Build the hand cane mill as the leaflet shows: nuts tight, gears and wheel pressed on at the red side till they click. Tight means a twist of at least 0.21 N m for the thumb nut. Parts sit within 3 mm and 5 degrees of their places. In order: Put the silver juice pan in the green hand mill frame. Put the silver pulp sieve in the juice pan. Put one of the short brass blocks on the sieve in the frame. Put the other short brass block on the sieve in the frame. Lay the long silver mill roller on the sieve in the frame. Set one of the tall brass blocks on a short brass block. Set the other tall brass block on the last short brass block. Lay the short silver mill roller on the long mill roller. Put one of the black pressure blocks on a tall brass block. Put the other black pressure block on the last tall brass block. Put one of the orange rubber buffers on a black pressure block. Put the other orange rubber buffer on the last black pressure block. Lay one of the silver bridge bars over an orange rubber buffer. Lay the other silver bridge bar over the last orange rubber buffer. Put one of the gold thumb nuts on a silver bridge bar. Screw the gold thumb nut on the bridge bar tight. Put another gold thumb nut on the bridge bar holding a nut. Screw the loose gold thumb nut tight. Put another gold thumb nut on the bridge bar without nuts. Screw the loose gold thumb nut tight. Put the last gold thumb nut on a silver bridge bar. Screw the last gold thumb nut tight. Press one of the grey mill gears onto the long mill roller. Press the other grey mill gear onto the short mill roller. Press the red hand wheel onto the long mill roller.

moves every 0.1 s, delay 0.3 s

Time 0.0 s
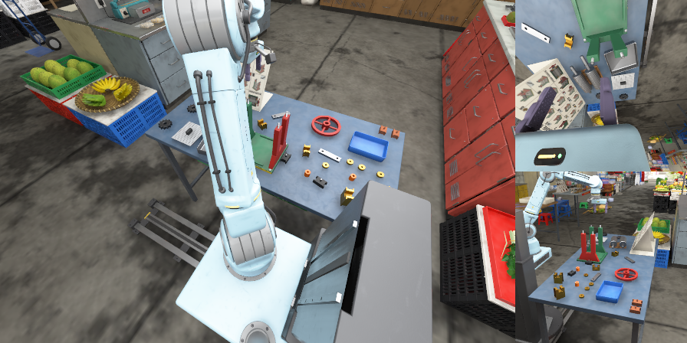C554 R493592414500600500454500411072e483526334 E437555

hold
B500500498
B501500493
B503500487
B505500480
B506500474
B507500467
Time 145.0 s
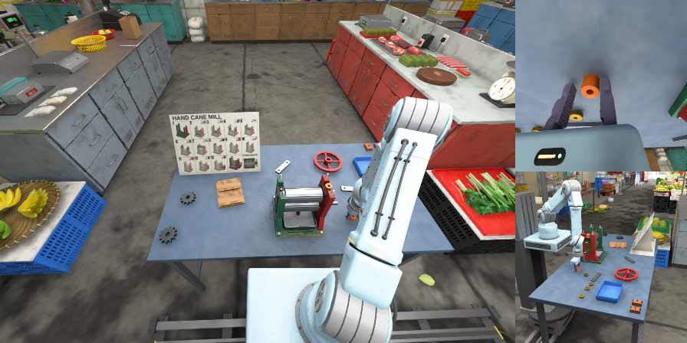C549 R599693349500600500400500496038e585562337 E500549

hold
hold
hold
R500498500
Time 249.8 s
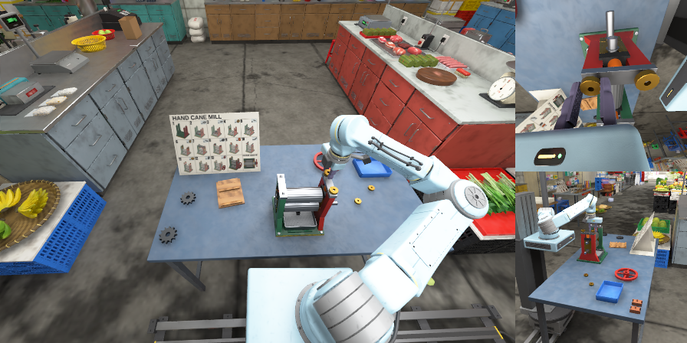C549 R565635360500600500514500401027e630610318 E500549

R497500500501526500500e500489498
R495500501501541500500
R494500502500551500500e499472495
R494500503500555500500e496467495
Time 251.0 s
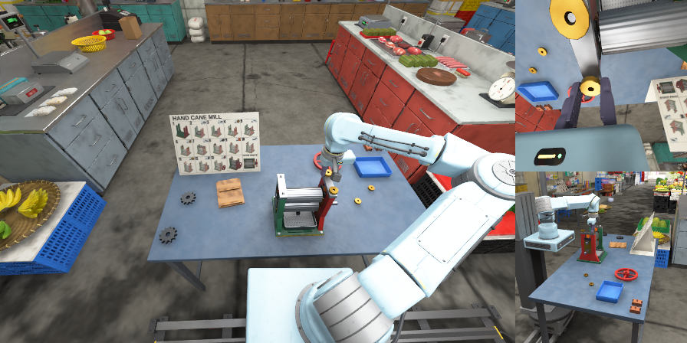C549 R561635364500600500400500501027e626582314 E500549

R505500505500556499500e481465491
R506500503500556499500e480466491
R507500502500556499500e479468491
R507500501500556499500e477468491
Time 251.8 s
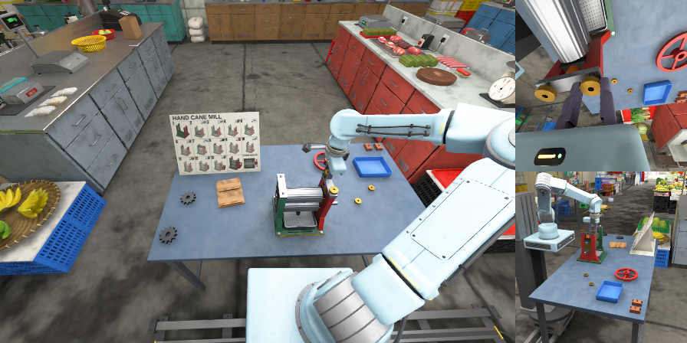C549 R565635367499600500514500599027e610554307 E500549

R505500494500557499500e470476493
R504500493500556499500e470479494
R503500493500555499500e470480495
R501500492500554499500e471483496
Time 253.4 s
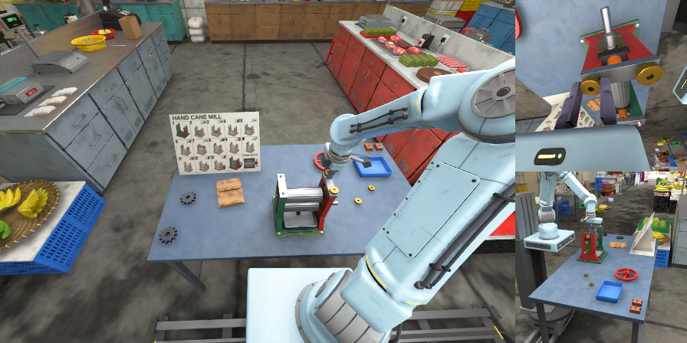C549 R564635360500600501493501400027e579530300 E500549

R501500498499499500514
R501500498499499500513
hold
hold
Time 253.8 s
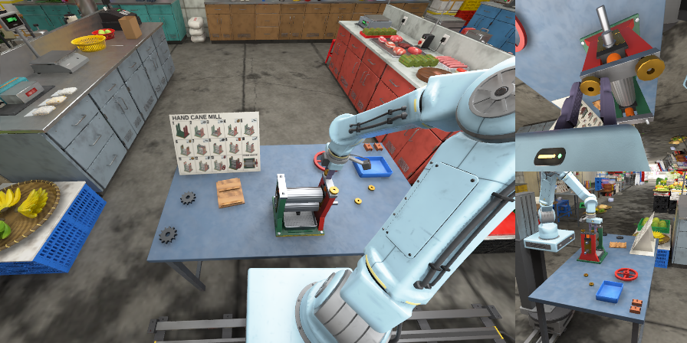C549 R564635360500600501487501401027e579530300 E500549

R500500499500494500500e505501500
R503500498500479500500e515504497
R506500497500464500500
R507500500500452500500e528512497
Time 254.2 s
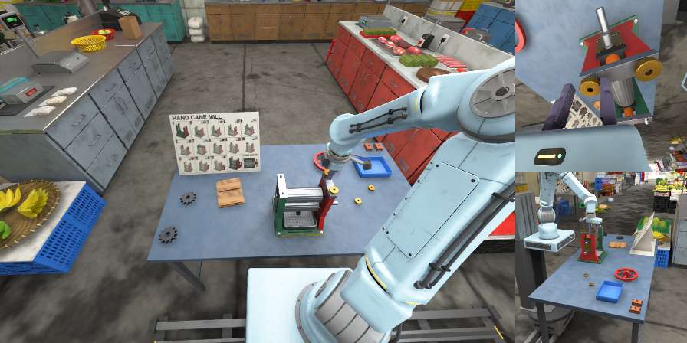C549 R564635360500600500489500401040e579530300 E500549

R507500503499445500500e534517500
R508500506499443500500e537521502
R507500507500442501500e537525504
R505500509500442501500e536528506
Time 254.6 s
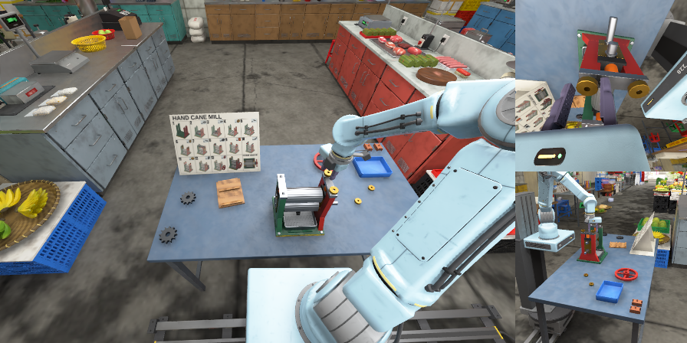C549 R566635359500600500546500411040e588533299 E500549

R503501510499442500500e534531509
R500501510499442500500e531533511
R498501509499442500500e528534512
R497500509500443500500e524535513
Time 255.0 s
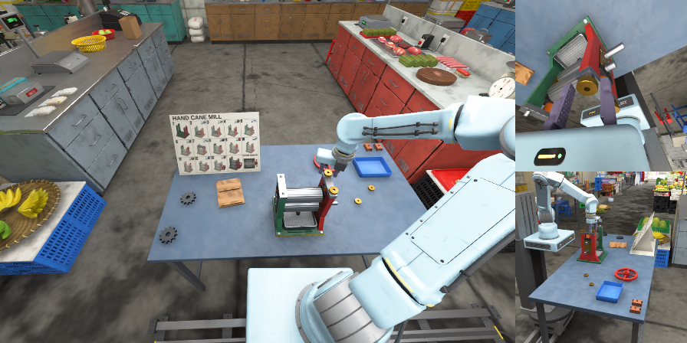C549 R569635363500600500597500478040e603544300 E500549

R495500509500442500500e521536514
R493501507499442500500e517536516
R491501505499442500500e514535517
R490500503499442500500e512535516
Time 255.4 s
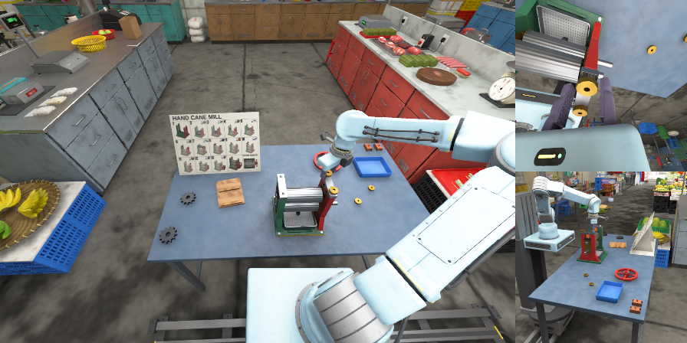C549 R568635367500600500580500561040e616558305 E500549

R490500501499442500500e509535516
R490501499500442500500e508535515
R491501498500442500500e506534514
R492500496500442500500e504533513
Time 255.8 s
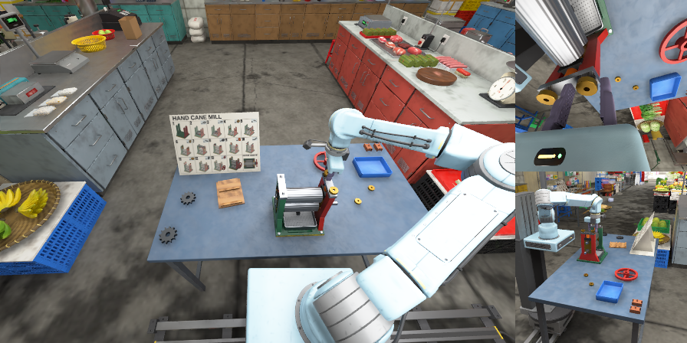C549 R564635368500600500505500600040e623574311 E500549

R493500494499442499500e504534512
R494500492499442499500e502533512
R496501491499443500500e502532509
R498501490500443500500e501530507
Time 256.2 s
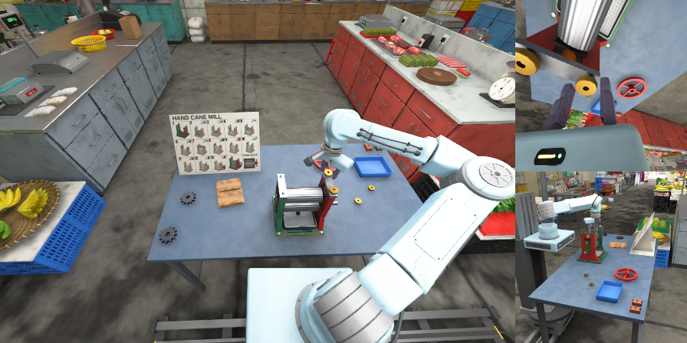C549 R561635367500600500426500568040e626589317 E500549

R500500491500442500500e501531506
R502500492500442500500e500529505
R504500492499443499500e500526504
R506500493499448499500e501525502
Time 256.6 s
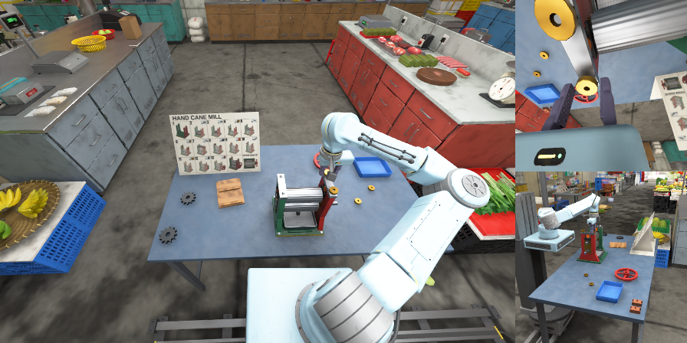C549 R560635363500600500401500487040e627603321 E500549

R506501495500451500500e502519501
R507501496500455500500e504511497
R507500497500460500500e504502494
R505500499499473500500
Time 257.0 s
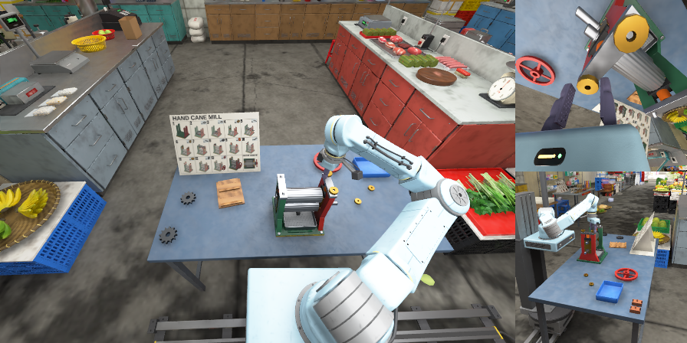C549 R562635360500600500443500418040e627615323 E500549

R502500500500489500500
hold
hold
R500500502
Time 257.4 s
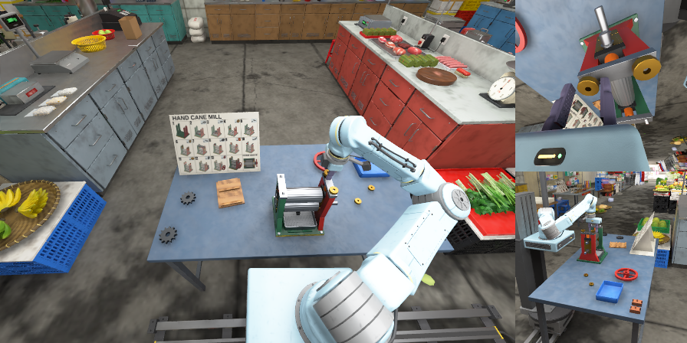C549 R564635359500600500488500401040e628617321 E500549

R500500503499500500478e500495500
hold
hold
hold
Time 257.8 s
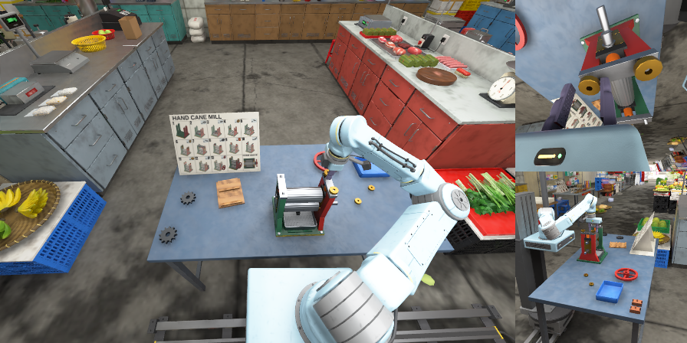C549 R564635359500600500488500401040e628618321 E500549

hold
hold
R500500500500503500500
R498500500500517500500e503483495
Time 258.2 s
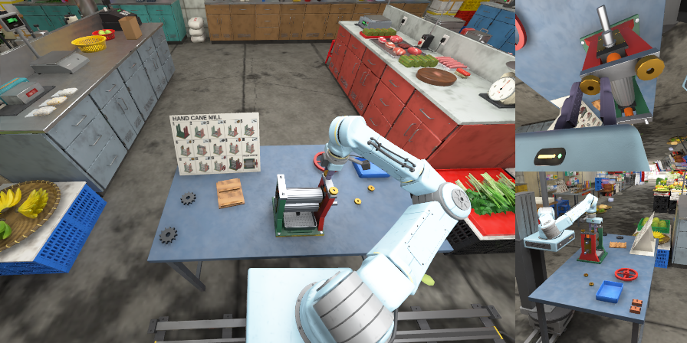C549 R564636360500600500488500401027e628617321 E500549

R497500501501533500500
R496500502501545499500
R495500503500553499500
R496500504500557500500e497464494
R496500505500558500500e496465494
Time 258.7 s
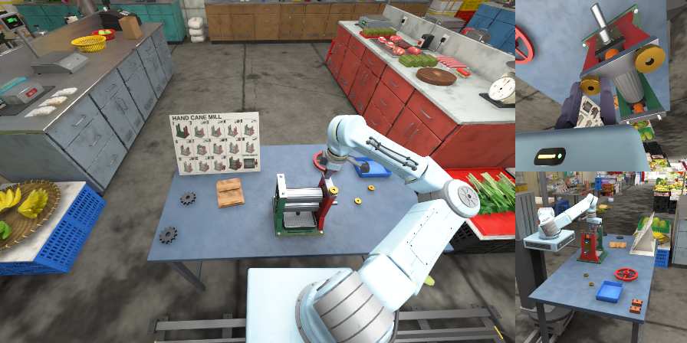C549 R563635360499600500464500407027e629611320 E500549

R498500506500558500500e495464493
R499500506500558500500e493464493
R500500506500558499500e492464493
R502500506500558500500e490464492
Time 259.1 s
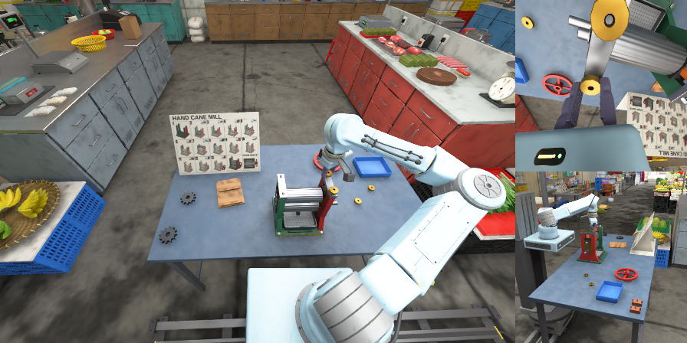C549 R561635362500600500408500461027e628597317 E500549

R503500505500558500500e488463491
R504500504500558500500e487463490
R505500503500557500500e486465490
R506500502500557500500e484465490
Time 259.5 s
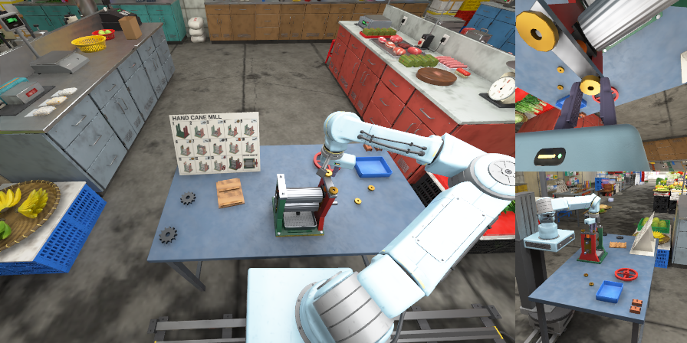C549 R561635365500600500410500544027e625582314 E500549

R506500501500558500500e482465489
R506500500500558500500e480466489
R506500498500557499500e479467489
R506500497500557499500e476468490
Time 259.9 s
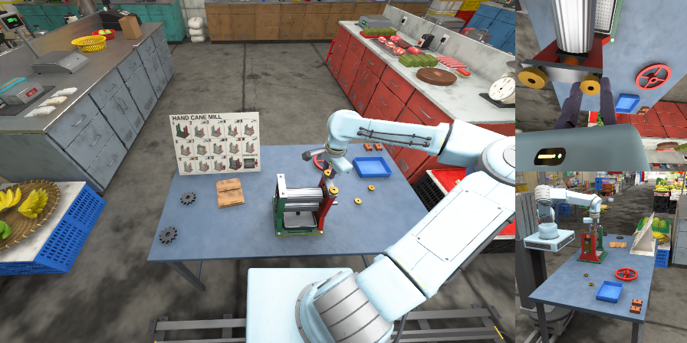C549 R563635367500600500473500596027e619567310 E500549

R505500496500557500500e474468490
R505500495500557500500e472470490
R503500494500557499500e471472492
R502500493500556499500e470474493
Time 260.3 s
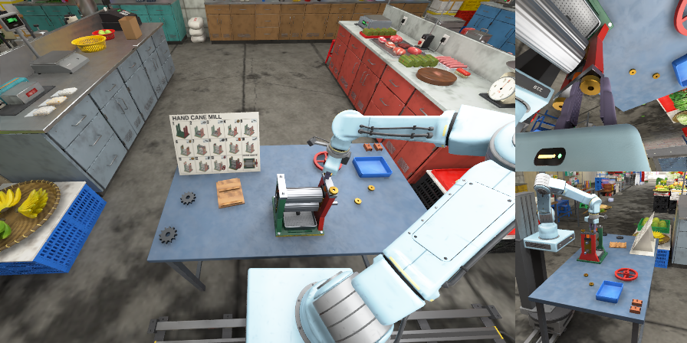C549 R566635366500600500556500583027e610553305 E500549

R501500493500555499500e469476494
R500500493500556499500e468479495
R499500493500556499500e468481496
R498500493500555499500e469483497
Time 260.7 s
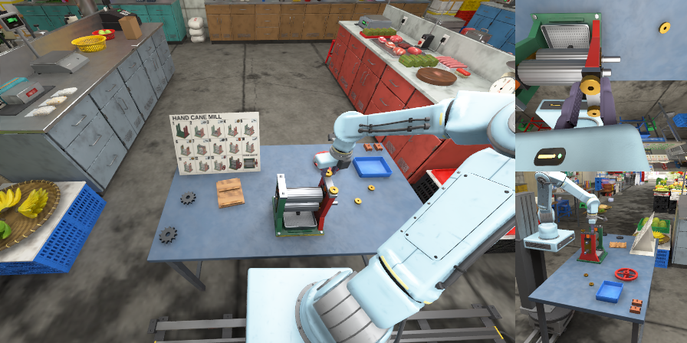C549 R568635364499600500599501512027e598541302 E500549

R497500494500553499500e472487498
R496500495500551499500e482492499
R496500496500549499500e491496499
R496500497500547499500e495498500
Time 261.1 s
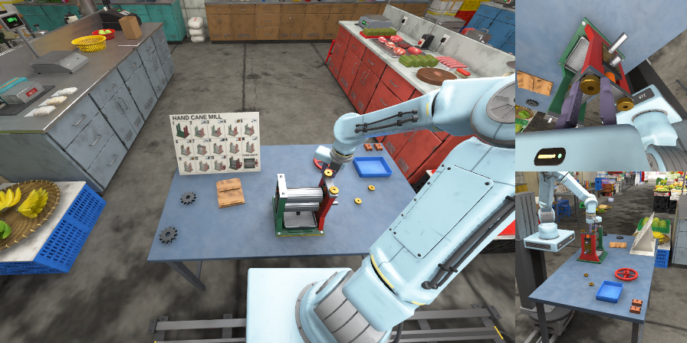C549 R567635361499600500575501434027e585532300 E500549

R496500498499546499500e497499501
R496500498499543499500e497499501
R497500499499534499500e498500501
R499500498499519499500
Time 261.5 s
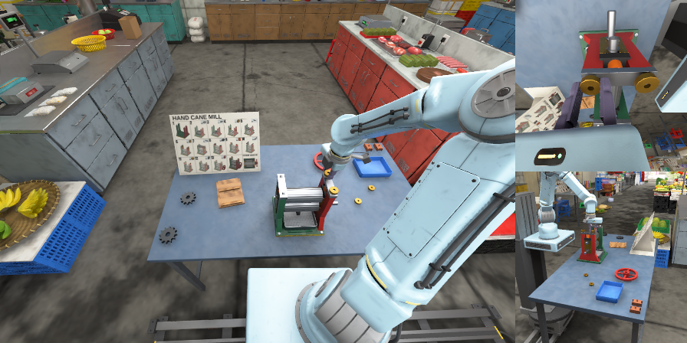C549 R564635360499600501511501401027e580530300 E500549

hold
hold
R501500498499499499515
R501500498499499499513
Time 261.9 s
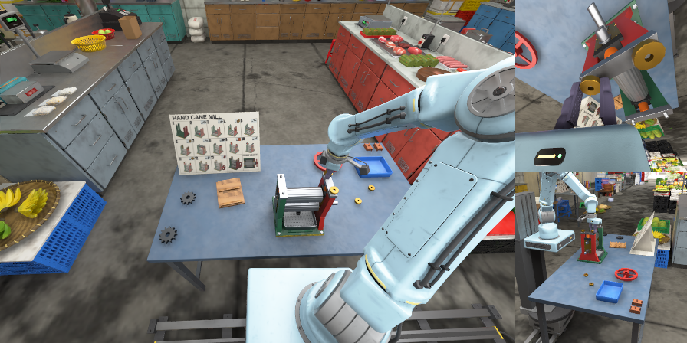C549 R563635360499600501463500407027e579530300 E500549

R501499498
hold
R500500500500498500500
R502501498500486500500e514504499
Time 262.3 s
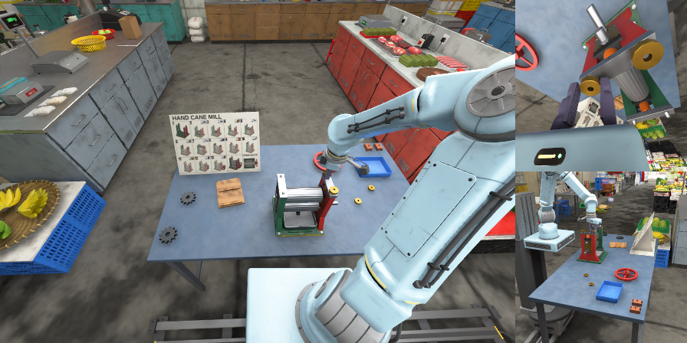C549 R563635360500600500463500407036e578530301 E500549

R504501496500470500500e526508497
R507501497500456500500e532512496
R508500500499447500500e534516497
R508500503499443500500e536520499
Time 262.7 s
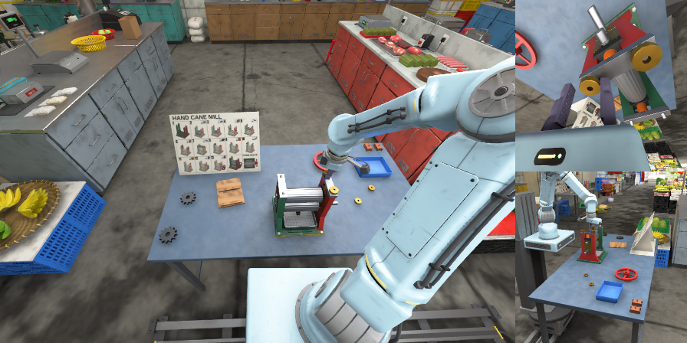C549 R563635360500600500471500404040e581531300 E500549

R509500505499441501500e538524501
R507501506499441501500e538527503
R506501508500442501500e537531506
R504501509500442500500e534533508
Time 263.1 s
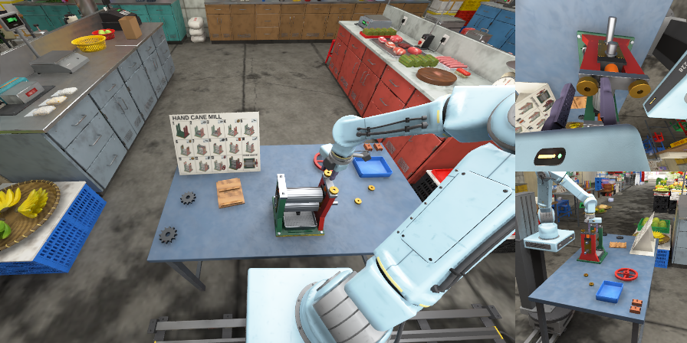C549 R566635359500600500543500410040e595537299 E500549

R502500509499443500500e530535510
R499500510499442500500e526536513
R497501510500442500500e522536514
R496501508500447500500e514529513
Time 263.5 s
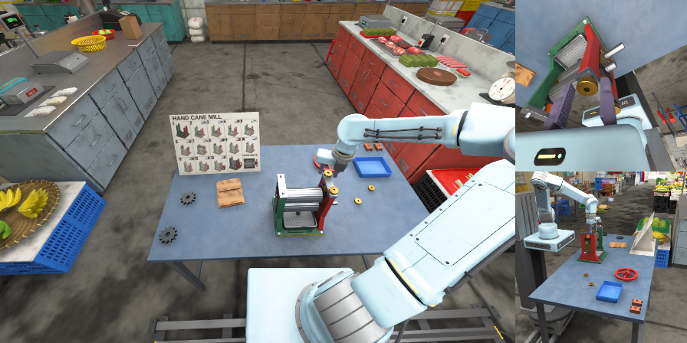C549 R569635362500600500597500476040e610550301 E500549

R495500506499454500500e509523512
R494500505499456500500e508524513
R493501505499450500500e510530514
R492501504500445500500e509534516
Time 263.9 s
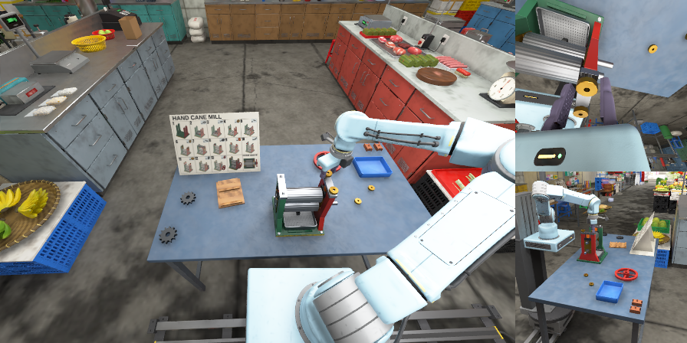C549 R568635366500600500582500557040e620565306 E500549

R490500502500443500500e507534516
R490500500499442500500e505534516
R491500498499442500500e503534515
R491500496500442500500e502533514
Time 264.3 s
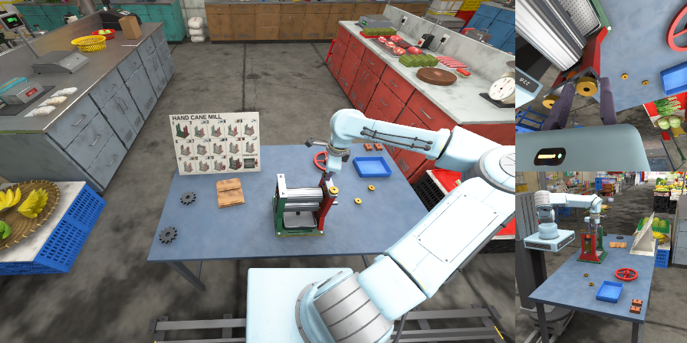C549 R565635368500600500522500598040e624577312 E500549

R493500494500442499500e502532512
R494501493500443499500e500530511
R496501491499443500500e499531510
R498500491499443500500e500532508
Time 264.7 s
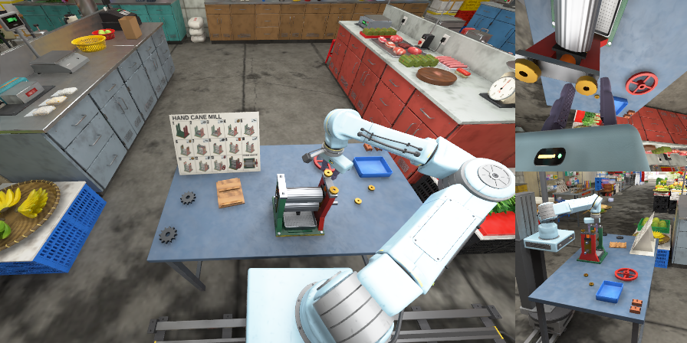C549 R561635367499600500439500579040e626592318 E500549

R499500491500442500500e499531507
R501500491500443500500e500527504
R504500491500443499500e499523503
R506500493500444499500e501521502
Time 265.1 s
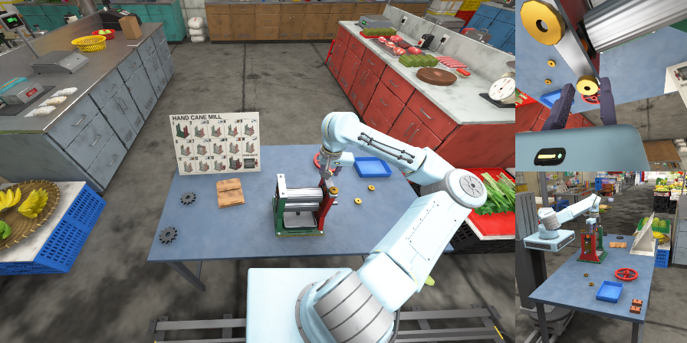C549 R560635364500600500400500504040e626606322 E500549

R506501495499451500500e502511499
R505501496499461500500e503504497
R503499498500478500500e502501498
R501500499
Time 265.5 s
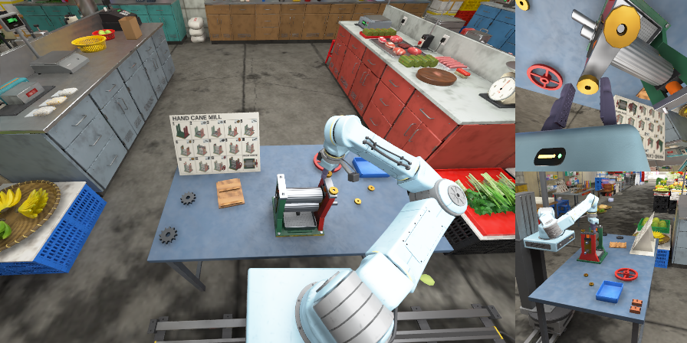C549 R561635360500600501432500427040e626617324 E500549

hold
hold
R501500501
R502501503500500500478e501494498
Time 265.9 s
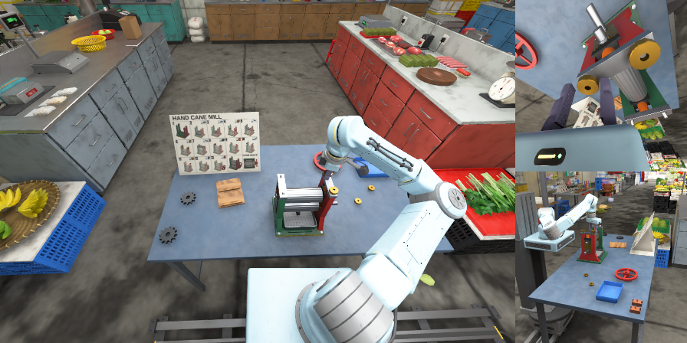C549 R562635359500600500463500407040e627618323 E500549

Re501494498
hold
hold
hold
